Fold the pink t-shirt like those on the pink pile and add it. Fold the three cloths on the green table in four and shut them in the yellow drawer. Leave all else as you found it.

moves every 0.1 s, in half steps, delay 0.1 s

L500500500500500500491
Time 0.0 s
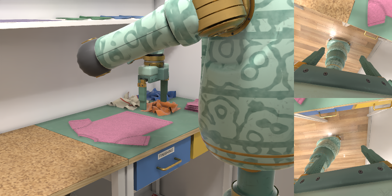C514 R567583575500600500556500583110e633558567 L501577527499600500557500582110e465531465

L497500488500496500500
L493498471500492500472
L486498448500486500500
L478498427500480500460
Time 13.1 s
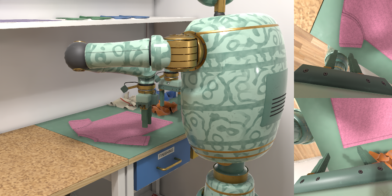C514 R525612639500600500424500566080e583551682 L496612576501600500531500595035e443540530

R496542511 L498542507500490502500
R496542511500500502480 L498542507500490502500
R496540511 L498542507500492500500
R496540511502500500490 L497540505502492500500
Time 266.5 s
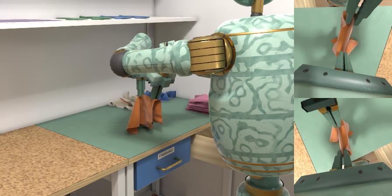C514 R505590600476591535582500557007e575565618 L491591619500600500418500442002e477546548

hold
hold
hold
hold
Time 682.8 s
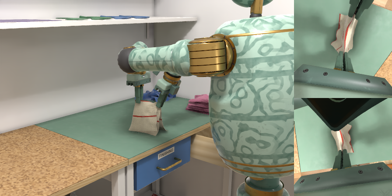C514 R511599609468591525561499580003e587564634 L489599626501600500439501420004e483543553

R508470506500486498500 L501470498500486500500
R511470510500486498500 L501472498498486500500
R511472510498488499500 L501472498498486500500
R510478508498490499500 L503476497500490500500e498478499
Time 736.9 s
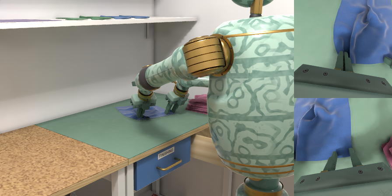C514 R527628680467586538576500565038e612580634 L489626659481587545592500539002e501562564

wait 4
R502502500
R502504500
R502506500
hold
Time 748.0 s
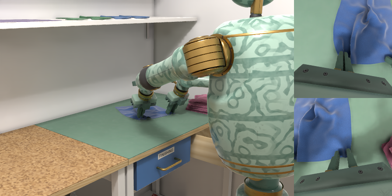C514 R527628680467586539576500564023e612580634 L489626659481587546592500539002e501562564

R502508500
hold
R502506500
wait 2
R502508500
R502508500500500498495
R502506500
hold
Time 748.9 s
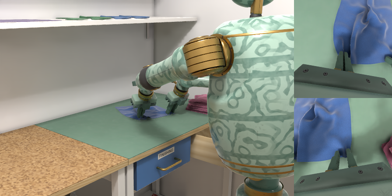C514 R527628680468586539576500564018e612580634 L489626659481587546592500539002e501562564

hold
R502508500500500500496
hold
R502506500500500498497
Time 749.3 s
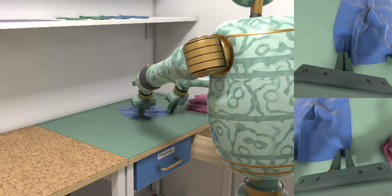C514 R527628680467586539576500564014e612580634 L489626659481587546592500539002e501562564

hold
R502508500500500500497
hold
hold
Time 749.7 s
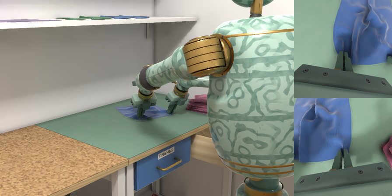C514 R527628680467586539577500564007e612580634 L489626659481587546592500539002e501562564

hold
R502506500498500499495
hold
R500508498
hold
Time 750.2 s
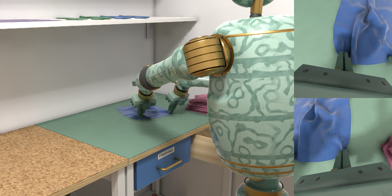C514 R527628680467586539577500564002e612580634 L489626659481587546592500539002e501562564

hold
R500506500
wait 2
R502498493500502500500 L500494492500496500500
R503490485500506500500 L502486483500492500500
R503476479500510498500 L504478472500486500500
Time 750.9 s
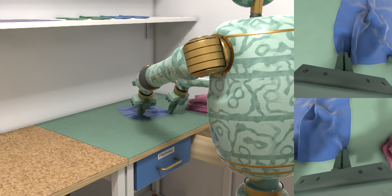C514 R527628680468586539577500563002e613581633 L489626658480587545591500541002e498562562

R502466473500514498500 L505474462500482500500
R503464470500514500500 L507472459500482502500
R503466470500510500500 L507472459500484500500
R503466470 L505470460500488500500
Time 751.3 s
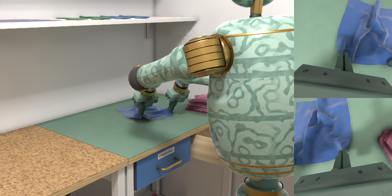C514 R527622675472587541582500557002e613581633 L490621651475587543586500551002e491561557

R501468469500498498500 L505470460498492500500
R500470467500494498500 L505472460498494499500e470484478
R498472467498494500500 L505472460498494499500
R498472467498494500500 L505472460498494499500
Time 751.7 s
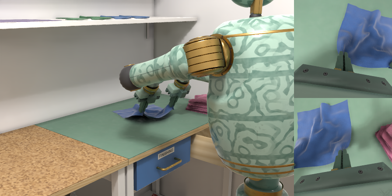C514 R528615668472587541582499557002e613581633 L491615643472587541582500557002e483559552

R498472467498494499500 L505474460498494499500
R498472467500494498500 L505472460498494499500
R498472467500496498500 L505472460498494499500
R498472467500496500500 L505472460498494499500
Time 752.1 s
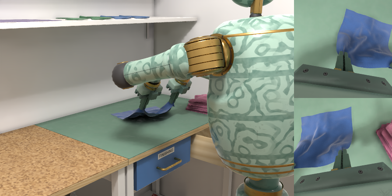C514 R527608660471588539579499561002e612581633 L492608633471587539580500561002e477555546

R498472467498494500500 L505472462498494500500
R499474469498494499500 L505470462500494500500
R499472469500494498500 L505470462500494498500
R500470467500494500500e494490508 L505470462498494499500
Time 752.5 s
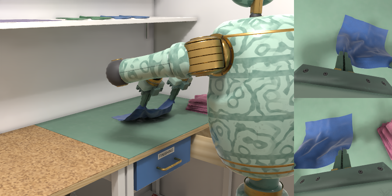C514 R527603653470588536576500564002e611580633 L493602624469587537577500564002e472552541

R500470467498496500500 L508470463498494499500
R503470468498496499500 L510470465498494499500
R503468468500494498500 L508468465498494500500
R503466470500494498500 L508468465498496500500
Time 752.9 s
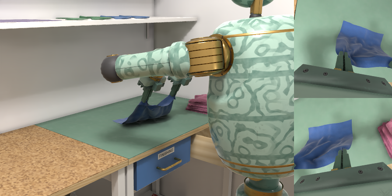C514 R527597647469588535574500567002e610579634 L494596618469588535574500567002e470549539

R504466472 L508466465
R504466472500498500500 L509466467500498498500
R506466472500496500500 L509466467500496500500
R506464472 L511466467498496500500
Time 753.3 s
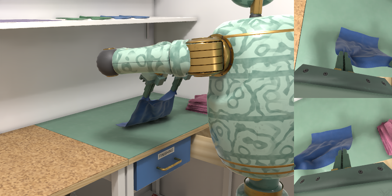C514 R528590641468588534572499569002e608575636 L496589610468588534573500569002e467543536

R506466472498498500500 L509466469
R506464472498498500500e494458520 L509464469498496499500
R506464472500496498500e498446525 L509464469
R506464472500496498500e495446522 L511464469500496500500
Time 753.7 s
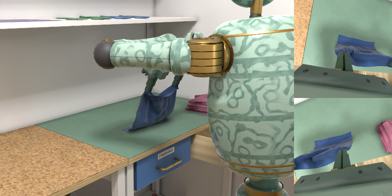C514 R529581634467589533571500571002e606565641 L498580602468589533571500571002e465534533

R508462471 L511464469
R508462473498498500500 L511464471
R508462473498496500500 L510462471498496500500
R508462473500496500500 L512462472
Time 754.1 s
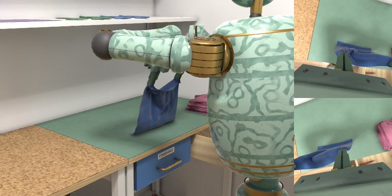C514 R531573628467589532569500572002e605554644 L501573595467589532570500572002e464525530

R508462473500496500500e497440513 L512462472500496498500
R509460475 L512462472
R510460475498496499500 L512462472498498500500
R510460475 L512460474498496500500
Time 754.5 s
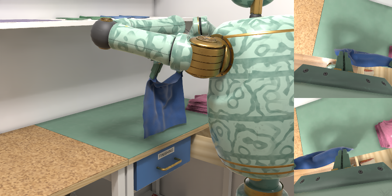C514 R533565622466589531568500574002e604542646 L503564590467589531568500574002e465517527

R511462477500496500500 L513462476
R508468482 L510468481
R505476486 L507478486500498500500
R504488493 L504488493
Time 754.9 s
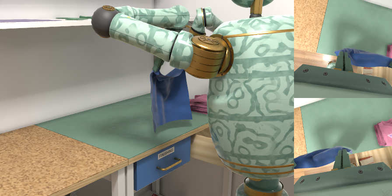C514 R535558618466589530566500575002e604533646 L506557585466589530566500575002e466509525

hold
hold
hold
hold
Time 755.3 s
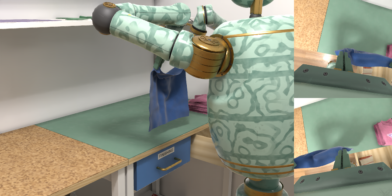C514 R535557618466589530566500575002e604533646 L506556584466589530566500575002e466509525

hold
hold
hold
hold
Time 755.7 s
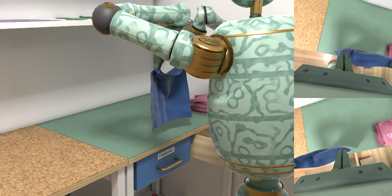C514 R535557618466589530566500575002e604533646 L506556584466589530566500575002e466509525

hold
hold
hold
hold
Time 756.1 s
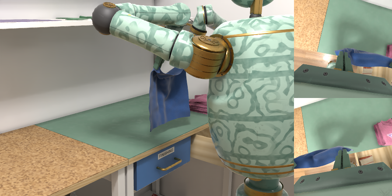C514 R535557618466589530566500575002e604533646 L506556584466589530566500575002e466509525

R508498492497500497500 L508498492497500497500
R517498484495500495500e502492500 L517498484495500495500
R527498477492498494500e506488501 L527500475492500494500
R536500471491500490500e509478502 L535502467491500490500
